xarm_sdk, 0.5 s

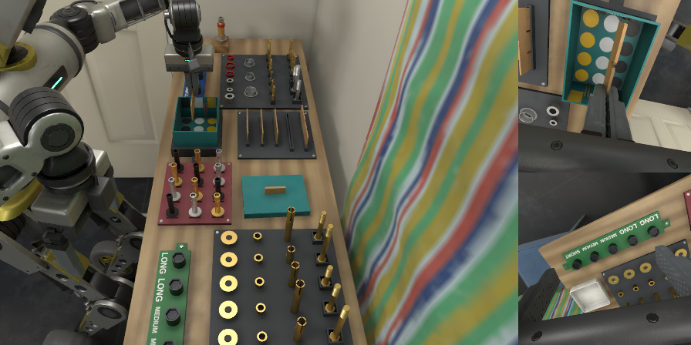R 341 -307 271, 0 0 -100, 0 100 0, 110. L 326 232 148, -1 6 -100, -98 -20 -1, 2. Base. Camera 619 -617 777, -9 68 -72, 99 17 4
right.set_servo_cartesian([341.3, -306.6, 270.8, 180.0, 0.0, 180.0])
right.set_gripper_position(850)
left.set_servo_cartesian([325.7, 232.3, 148.0, -179.7, 3.3, -78.2])
left.set_gripper_position(12)
base.move(0.0, 0.0, 0.0)

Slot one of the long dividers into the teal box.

right.set_servo_cartesian([341.6, -306.5, 270.3, 180.0, 0.0, 180.0])
left.set_servo_cartesian([311.6, 228.2, 130.0, -180.1, 3.3, -78.1])
left.set_gripper_position(0)
base.move(-0.1, 0.0, 0.0)
